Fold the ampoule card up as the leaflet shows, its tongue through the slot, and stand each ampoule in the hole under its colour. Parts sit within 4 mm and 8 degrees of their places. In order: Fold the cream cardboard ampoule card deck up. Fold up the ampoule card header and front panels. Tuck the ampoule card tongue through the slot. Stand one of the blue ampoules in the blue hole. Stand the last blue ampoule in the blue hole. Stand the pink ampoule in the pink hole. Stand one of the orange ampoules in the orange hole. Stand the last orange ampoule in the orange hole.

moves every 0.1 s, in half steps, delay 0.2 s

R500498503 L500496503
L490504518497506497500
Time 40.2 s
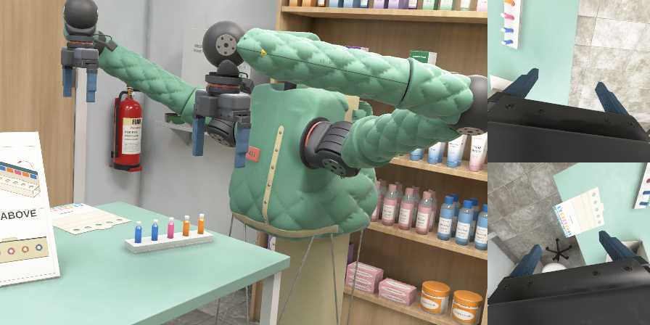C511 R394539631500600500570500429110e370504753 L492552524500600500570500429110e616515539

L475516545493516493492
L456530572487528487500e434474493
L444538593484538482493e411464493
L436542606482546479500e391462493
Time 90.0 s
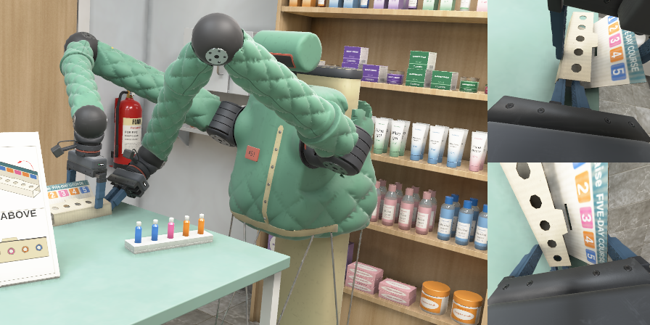C511 R400608630495600503421494561110e368509741 L413613632452561436420500560013e486493588

R499504501494500492500
R500508500493500493484
R500510500493500493500
R501512501496500493500
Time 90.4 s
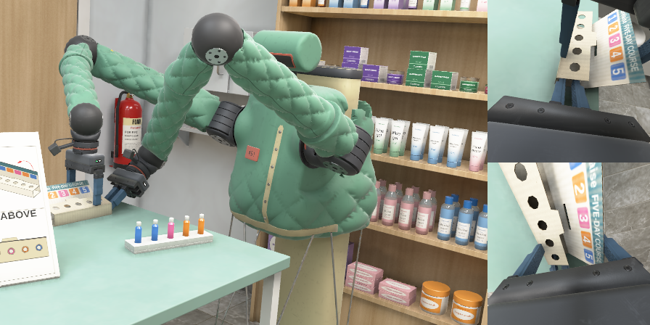C511 R400607630501600499421501561100e366512745 L413613632452561436420500560013e486493588

hold
R501506501
hold
hold
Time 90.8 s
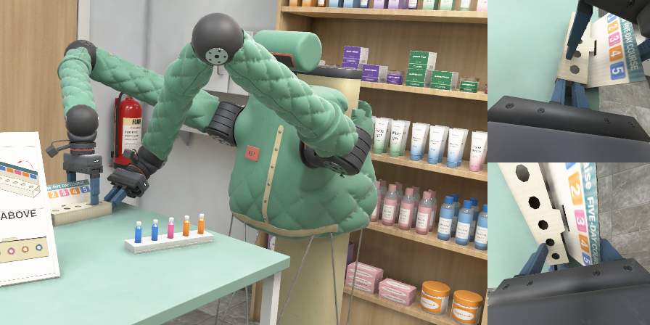C511 R399608630506600495421508561085e365515748 L413613632452561436420500560013e486493588

R503504500501500501489e501498490
R506504497501500501482
R507504496
R506504497503500503491
R507504496
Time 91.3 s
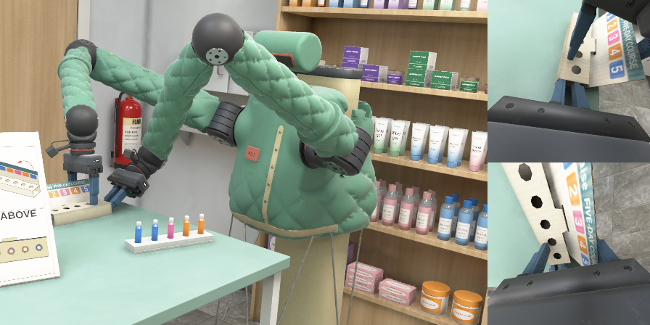C511 R400608630507600495421509561069e365515748 L413613632452561436420500560012e486493588

R507504496501500501493
R508504494
R508504494500500503492
R511504494
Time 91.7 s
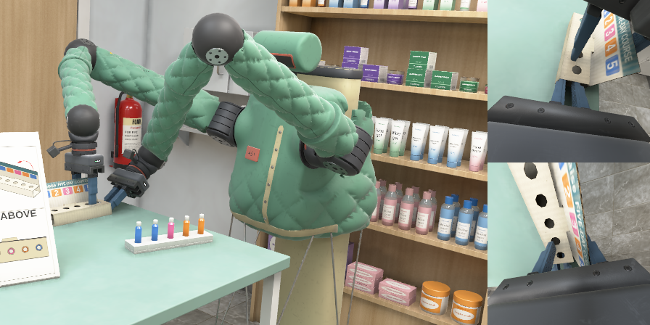C511 R401608629507600495421508561052e365514747 L413613632452560436420500560013e486493588

R508504497501500501492
R511504494
R507504496501500501493
R510504493
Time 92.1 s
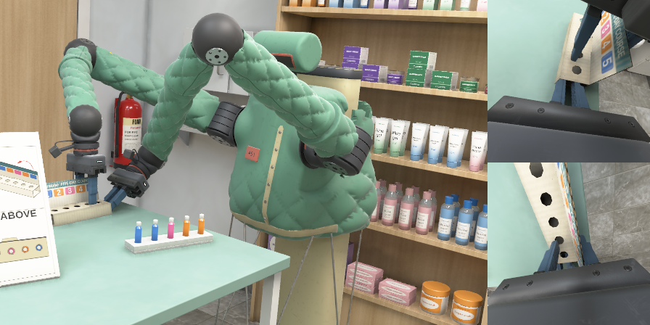C511 R402608628506600495421508561037e366514746 L413613632452560436420500560013e486493588

R508506494503500503497
R508506494
R508506494
hold
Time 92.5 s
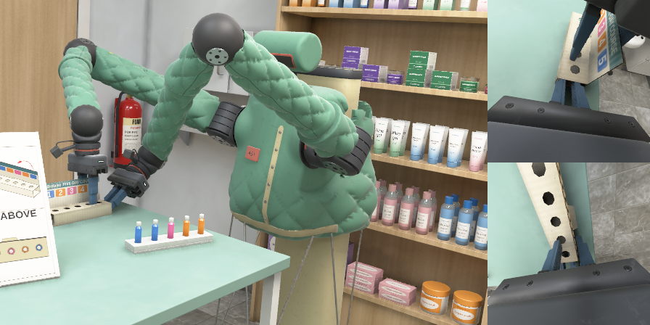C511 R404608627507600495421508561028e366514744 L413613632452561436420500560013e486493588

hold
hold
R506500497 L503522497501500499500
R506494497500500500503 L503522497499500501500
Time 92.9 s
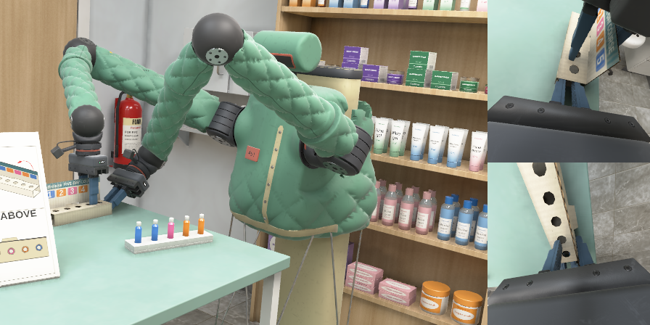C511 R404608627506600496421507561028e366513743 L413613632452561436420500560013e486493588

R504486499500500503500 L504522499494500503500
R504478499501500504512 L504522499492500506500e472514523
R503474500503500506500 L506522500489502506500
R500476503506500506505 L504522499490502507500
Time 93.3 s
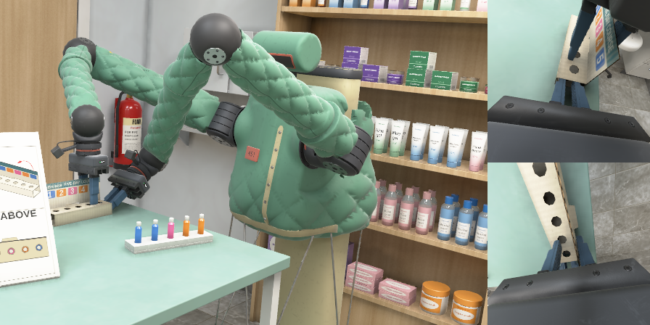C511 R404607626506600496421507561031e366513743 L413613631450556434420500560013e485493590

R497478503506500506500 L503522500493500504500
R499482501503500506500 L503522497496500501500
R500490500501500504500
R503494500501500501500 L504522499504500496500
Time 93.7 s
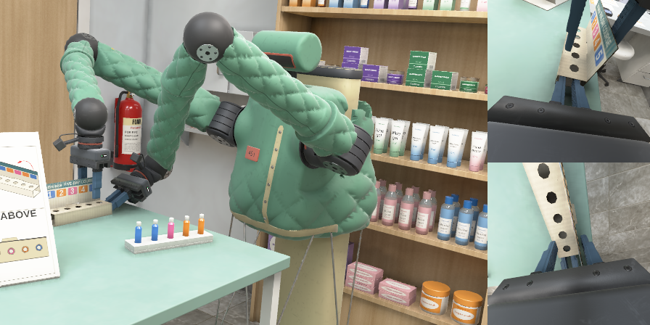C511 R404603627502600498421503561046e368509742 L413613632446546429420500560013e480493597

hold
hold
R510500493e501496487
R517500489
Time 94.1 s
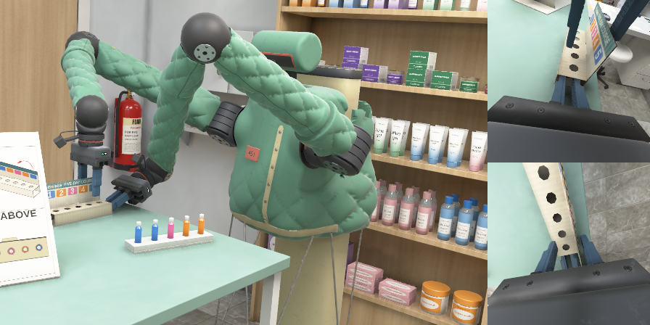C511 R404601627500600500421500561046e368508741 L413612632445542428420500560013e479493599

R518498487
R513498490
R508498494
R504498499
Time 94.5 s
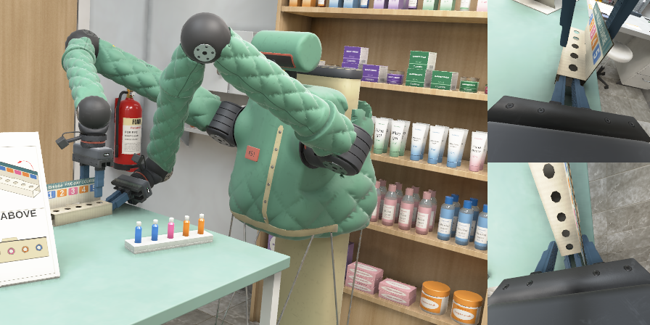C511 R406601625500600500421500561046e369507739 L413612632445542428420500560013e479493599

R500498503
R496498504
R496498504
hold
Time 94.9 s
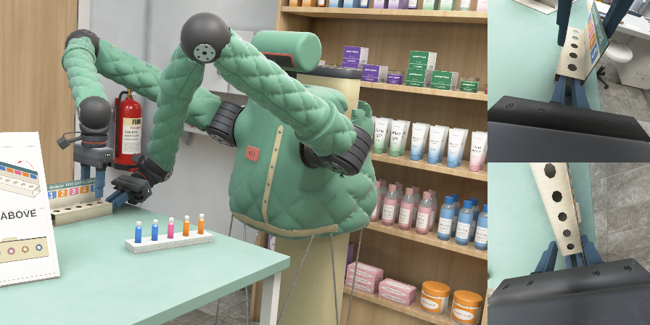C511 R406601625500600500421500561046e369506738 L413612632445542428420500560013e479493599

hold
hold
R503494500500500500505 L503516497
R503486500 L503508497
